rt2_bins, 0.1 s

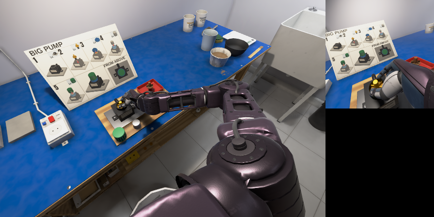R 536 -136 103, 45 65 -61, 81 -59 -3, 17, tips 13 18 105, 13 58 106, 6 37 54, -9 35 48, -18 35 44. Base. Camera 110 -47 580, 48 -36 -80, -60 -80 0

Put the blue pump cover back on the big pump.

0 126 123 135 126 128 130 184 128 128 128 128 128 128 128 128 129 128 127 127 129 127 130 128 128 128
